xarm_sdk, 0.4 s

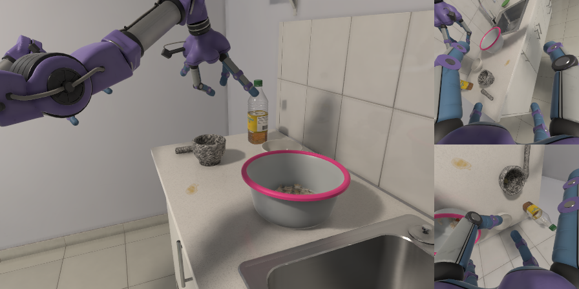R 889 -408 1228, 45 -1 -89, 85 -31 43, 34, tips 0 -26 178, 144 0 160, 0 27 179, -144 0 159. L 738 1 1215, -4 -87 -50, -100 -1 10, 195, tips 0 110 179, 110 0 179, 0 -110 179, -110 0 179. Camera 85 -793 1386, 84 41 -37, 42 -90 -4
right.set_servo_cartesian([889.4, -407.8, 1228.1, 154.0, -7.5, 73.5])
right.set_gripper_position(146)
right.move_thumb(0.0, -26.1, 178.3)
right.move_index(143.7, 0.0, 159.7)
right.move_middle(-0.4, 27.1, 178.9)
right.move_ring(-144.3, 0.3, 159.2)
left.set_servo_cartesian([737.9, 1.0, 1214.6, 169.2, -59.6, -79.9])
left.set_gripper_position(850)
left.move_thumb(0.0, 109.8, 178.8)
left.move_index(109.9, 0.0, 178.8)
left.move_middle(0.0, -109.9, 178.8)
left.move_ring(-109.9, 0.0, 178.8)

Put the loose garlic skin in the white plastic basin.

right.set_servo_cartesian([909.8, -361.0, 1227.5, 152.0, -10.0, 70.0])
right.set_gripper_position(145)
right.move_thumb(0.0, -26.2, 178.3)
right.move_index(146.9, 0.0, 156.5)
right.move_middle(-0.4, 27.2, 178.8)
right.move_ring(-145.4, 0.3, 158.1)
left.set_servo_cartesian([738.0, 1.1, 1214.5, 169.2, -59.6, -79.9])
